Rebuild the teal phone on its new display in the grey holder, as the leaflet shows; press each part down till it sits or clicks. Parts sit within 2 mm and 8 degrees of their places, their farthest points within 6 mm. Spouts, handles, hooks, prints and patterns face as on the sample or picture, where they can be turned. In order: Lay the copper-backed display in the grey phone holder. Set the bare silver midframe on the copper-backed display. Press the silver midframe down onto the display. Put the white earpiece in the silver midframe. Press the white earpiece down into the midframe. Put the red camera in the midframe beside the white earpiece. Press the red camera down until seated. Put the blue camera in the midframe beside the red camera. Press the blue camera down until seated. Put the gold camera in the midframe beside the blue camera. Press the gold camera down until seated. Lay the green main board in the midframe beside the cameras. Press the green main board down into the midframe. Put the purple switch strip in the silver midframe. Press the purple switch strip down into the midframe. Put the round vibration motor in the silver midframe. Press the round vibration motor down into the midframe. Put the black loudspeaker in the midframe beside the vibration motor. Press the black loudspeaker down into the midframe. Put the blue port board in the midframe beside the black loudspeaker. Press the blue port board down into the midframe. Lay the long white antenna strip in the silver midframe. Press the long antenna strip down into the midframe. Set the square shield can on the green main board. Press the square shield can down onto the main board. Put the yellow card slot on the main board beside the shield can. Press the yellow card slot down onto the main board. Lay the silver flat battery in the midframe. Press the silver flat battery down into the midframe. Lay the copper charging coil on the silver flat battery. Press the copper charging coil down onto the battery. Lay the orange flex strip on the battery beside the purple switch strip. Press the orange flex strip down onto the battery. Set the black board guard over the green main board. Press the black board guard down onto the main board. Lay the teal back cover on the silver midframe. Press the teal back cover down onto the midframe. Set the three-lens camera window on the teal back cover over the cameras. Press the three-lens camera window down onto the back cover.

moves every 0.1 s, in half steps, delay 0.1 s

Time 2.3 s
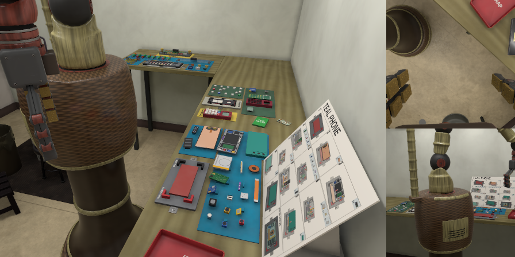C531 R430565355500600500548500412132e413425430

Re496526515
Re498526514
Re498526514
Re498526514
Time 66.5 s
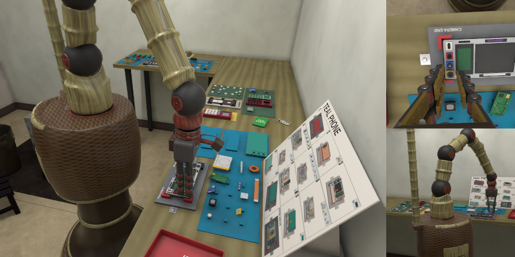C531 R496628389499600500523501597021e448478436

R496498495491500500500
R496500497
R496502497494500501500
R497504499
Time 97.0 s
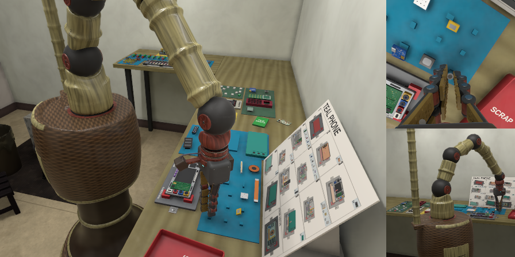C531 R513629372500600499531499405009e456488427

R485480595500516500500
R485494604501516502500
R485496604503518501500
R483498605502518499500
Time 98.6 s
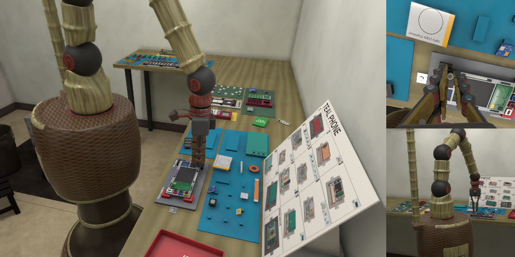C531 R506629422500600500502500400009e451475452

R497506499
hold
R498500501
hold
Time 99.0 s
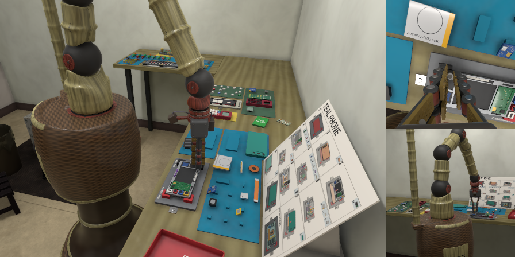C531 R506631422501600499502499400009e452476452

hold
R498498501500500500506
hold
hold
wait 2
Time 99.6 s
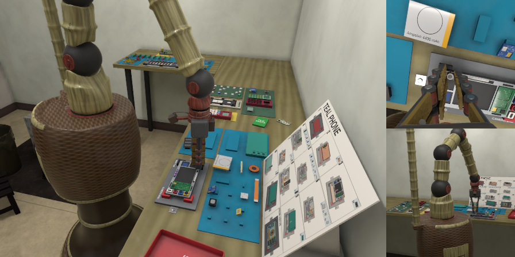C531 R506631422501600499502499400015e452476452

R496496502
R496488502
R498482501
R497482499
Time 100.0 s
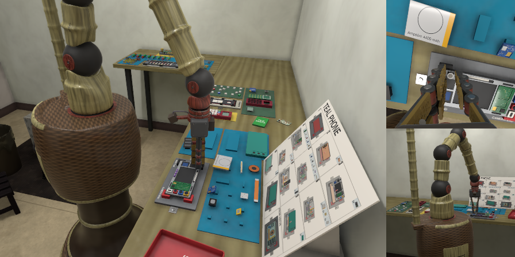C531 R506630422501600499502499400015e451476452

hold
hold
hold
R500496504503500501485
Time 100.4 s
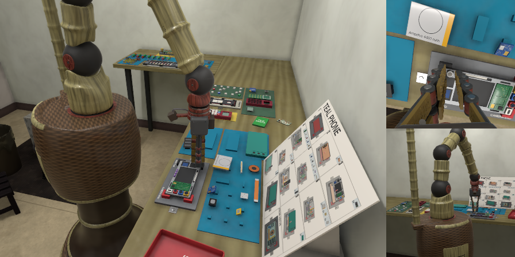C531 R505629422501600499502499400015e450475452

R499496507507500501500
R499496507507500501500
R498498505507500501500
R498500505507500501500
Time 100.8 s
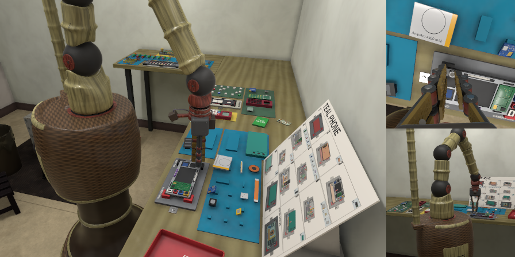C531 R506629423500600503502503400011e451475452

R498502505
R497504504504500500500
R496508502
R492520502
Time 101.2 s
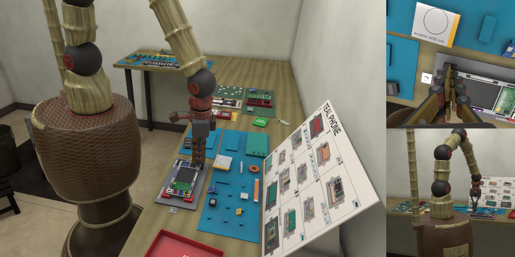C531 R506630424500600507502507400000e452476450

R491530504
R489538505
R487544506
R487542506
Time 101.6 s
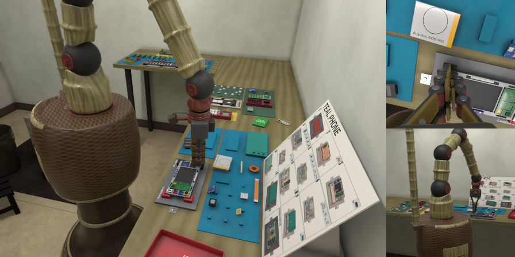C531 R506631424501600506502506400000e453477450

R489534505502500504500
R493516503
R496500502
R498496501
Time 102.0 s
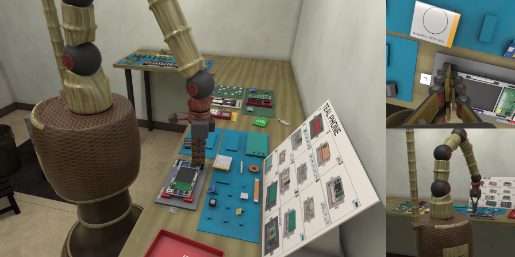C531 R506631424500600506502506400000e453477450

hold
hold
hold
R502480481497506499530
R507466459497510499500
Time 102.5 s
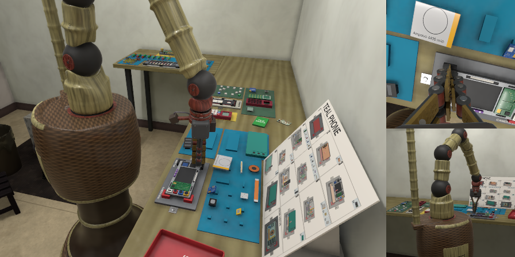C531 R506631424500600507502507400000e452477450

R516466426496514500500
R519484405496518500500
R524496391494520501500
R524498391494518501500
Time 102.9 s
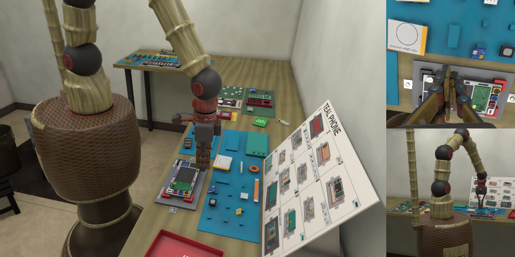C531 R509626408500600504491504400003e452477445

R524498400494516501500
R519502414496514500500
R514508431496514500500
R509514449496510500500
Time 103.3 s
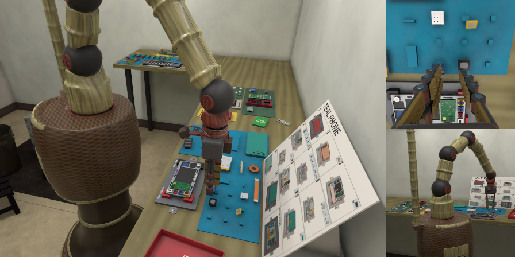C531 R514627391500600502481502402030e456483436

R504510471496506500500
hold
hold
hold
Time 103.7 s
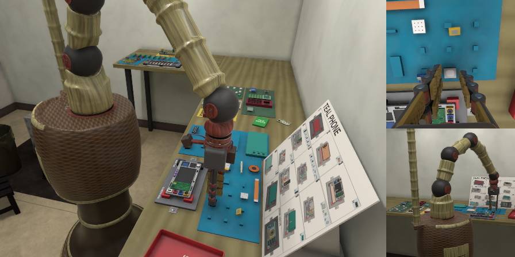C531 R515629383499600500477500403030e458486432

hold
R498506501
R498514501
R498518501
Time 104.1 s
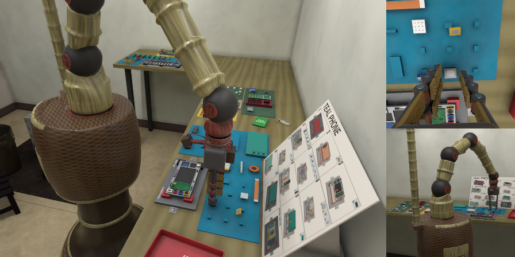C531 R515630384500600500477499403030e458486432

R498514501
R498508501
hold
hold
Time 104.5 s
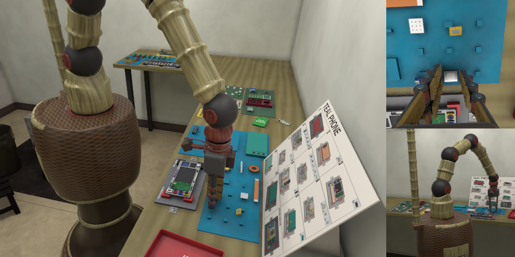C531 R516633384500600500477499403030e459488431

hold
R496496502500500500489
hold
hold
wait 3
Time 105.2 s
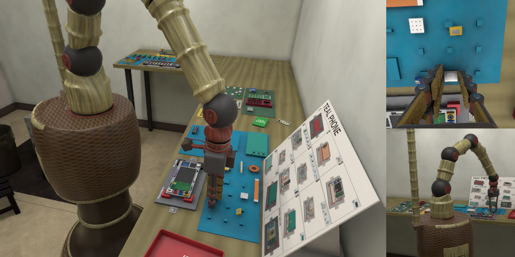C531 R516633384499600500477499403024e459488431

hold
hold
R498486501
R497468504
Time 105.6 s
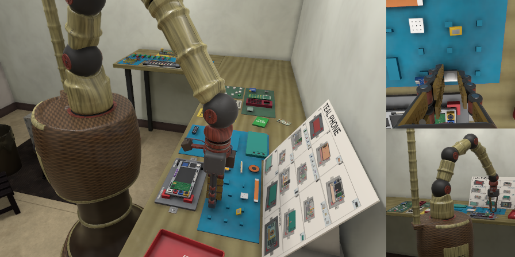C531 R516633384499600500477499403023e459488431

R491454519
R481454549
R469466576
R465480594
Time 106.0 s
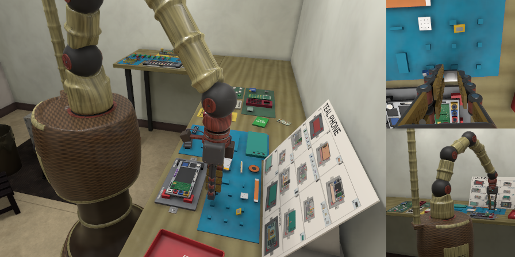C531 R514626388500600499477499403023e456483435

R462494602
R462498602
R463500595
R467502586
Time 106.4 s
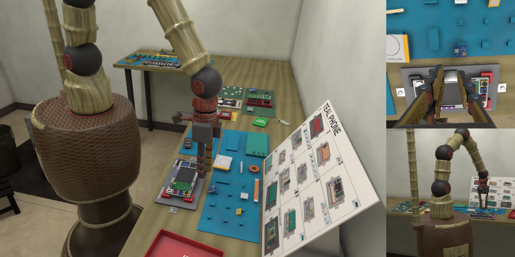C531 R507624407500600499477499403023e450476446

R471510571
R478522552
R486522531
R493512514
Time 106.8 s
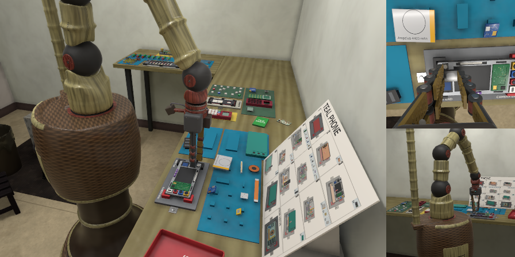C531 R502627422500600499477499403023e448473453

hold
hold
R498500501498500496500
R496506502497498495500
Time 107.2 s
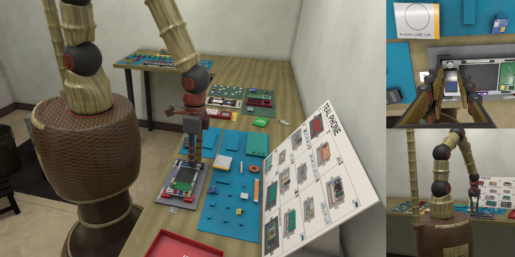C531 R501629424500600500477500403023e448474453

R496508502
R498506501
R498502501
hold
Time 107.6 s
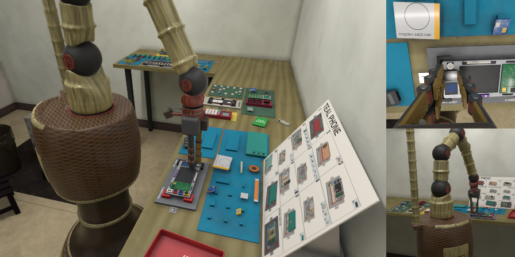C531 R501631424502600499478499403023e449474453

hold
R498498501500500500510
R498496501500500500507
hold
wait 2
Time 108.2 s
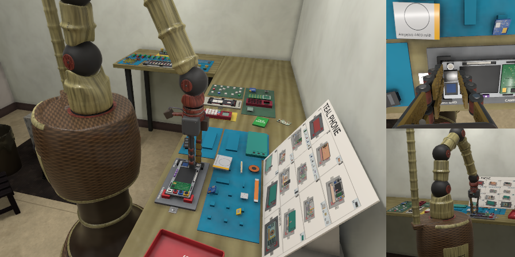C531 R502630424502600498478499403028e449474453

hold
R496488500
R496482500
R498482501
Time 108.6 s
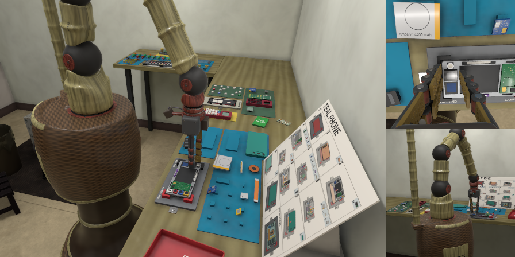C531 R501630424502600499478499403030e448474453

hold
hold
hold
hold
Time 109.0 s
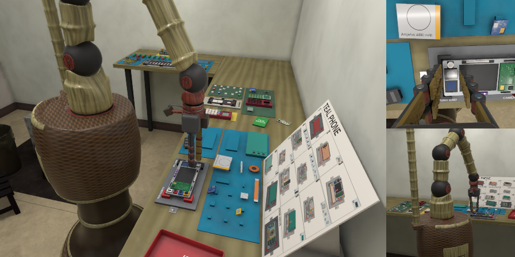C531 R501628424502600499478499403030e447473454

R497496504502500499470
R498496505506500499500
R500496504506500499500
R499498503506500499500
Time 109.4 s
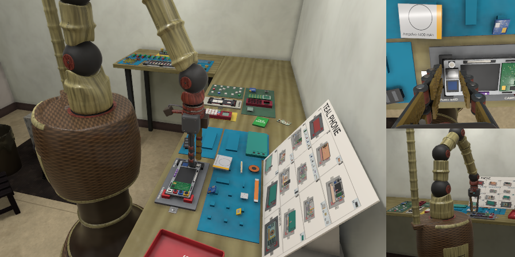C531 R502628424502600501477501403028e447473454

R497500504506500499500
R497500504507502501500
R499500503
R498502501504500500500
